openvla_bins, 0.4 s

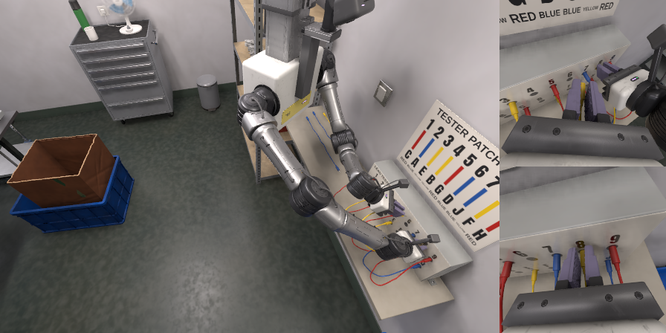R 613 290 855, 87 15 47, 21 75 -63, 11. L 538 162 855, 83 54 13, -38 72 -58, 11. Base. Camera 1004, -3 -64 -77

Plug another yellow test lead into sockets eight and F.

127 128 128 128 128 128 70 128 128 128 128 128 128 1 128 128 128
